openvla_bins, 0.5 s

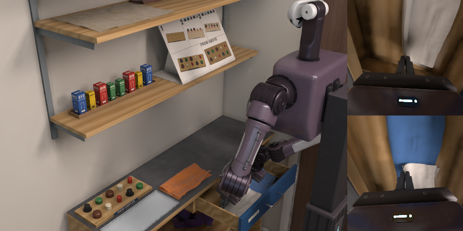R 357 337 2018, -21 77 61, 73 53 -42, 2. L 226 414 1883, -21 77 60, 73 53 -43, 3. Base. Camera 1966, -1 -89 -45

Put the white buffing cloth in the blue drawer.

115 136 144 135 124 136 0 115 137 145 138 123 137 0 128 128 128
